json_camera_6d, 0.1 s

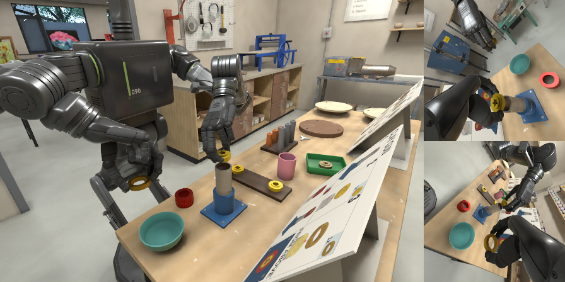R -146 77 424, 24 95 19, 76 -30 58, 38, tips 16 20 124, 24 73 126, 6 73 125, -10 43 56, -22 42 51. L 25 31 542, 26 92 29, 49 -39 78, 37, tips 15 -19 124, 24 -71 125, 6 -71 125, -10 -42 56, -22 -42 50. Base. Camera 1247, -4 -91 -42
{"right": {"position": [-0.146, 0.077, 0.424], "rotation": [-0.608, -0.005, 0.794, 0.758, -0.303, 0.578], "gripper": 0.038, "thumb": [0.016, 0.020, 0.124], "index": [0.024, 0.073, 0.126], "middle": [0.006, 0.073, 0.125], "ring": [-0.010, 0.043, 0.056], "little": [-0.022, 0.042, 0.051]}, "left": {"position": [0.025, 0.031, 0.542], "rotation": [-0.834, 0.062, 0.548, 0.486, -0.386, 0.784], "gripper": 0.037, "thumb": [0.015, -0.019, 0.124], "index": [0.024, -0.071, 0.125], "middle": [0.006, -0.071, 0.125], "ring": [-0.010, -0.042, 0.056], "little": [-0.022, -0.042, 0.050]}, "base": [0.000, 0.000, 0.000]}

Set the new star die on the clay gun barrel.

{"right": {"position": [-0.146, 0.077, 0.424], "rotation": [-0.608, -0.005, 0.794, 0.758, -0.301, 0.579], "gripper": 0.023, "thumb": [0.016, 0.032, 0.122], "index": [0.023, 0.068, 0.125], "middle": [0.007, 0.067, 0.124], "ring": [-0.010, 0.044, 0.055], "little": [-0.021, 0.042, 0.051]}, "left": {"position": [0.026, 0.043, 0.547], "rotation": [-0.855, -0.020, 0.519, 0.486, -0.382, 0.786], "gripper": 0.022, "thumb": [0.016, -0.035, 0.121], "index": [0.023, -0.064, 0.124], "middle": [0.006, -0.064, 0.122], "ring": [-0.010, -0.042, 0.057], "little": [-0.022, -0.042, 0.050]}, "base": [0.000, 0.000, 0.000]}
